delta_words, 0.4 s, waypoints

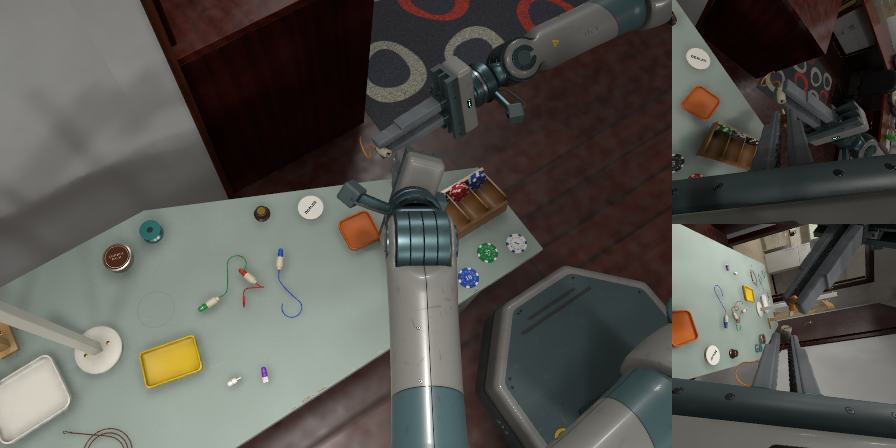R 75 794 446, -84 12 -53, -28 -93 24, 13. L 99 764 395, 2 68 73, 24 -71 66, 9. Camera 1007, 0 93 36, 100 0 0

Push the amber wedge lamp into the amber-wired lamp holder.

R up 1 close 13 L left 6 down 6 away 11 tipnear 6 cw 3 tipleft 5 close 9
